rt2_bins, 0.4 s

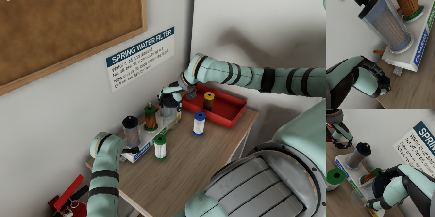R 480 74 180, 0 0 -100, 87 50 0, 51, tips 12 7 104, 18 70 105, 3 71 105. L 489 317 39, 0 0 -100, -99 14 0, 20, tips 13 -23 104, 17 -55 105, 4 -56 104. Base. Camera -13 420 670, 65 -42 -64, -55 -84 -1

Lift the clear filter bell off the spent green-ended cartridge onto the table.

0 116 120 67 128 129 125 143 129 129 128 128 128 128 128 128 128 128 128 128 128 128 128 236 128 128 128 128 128 128 128 128 128 128 128 128
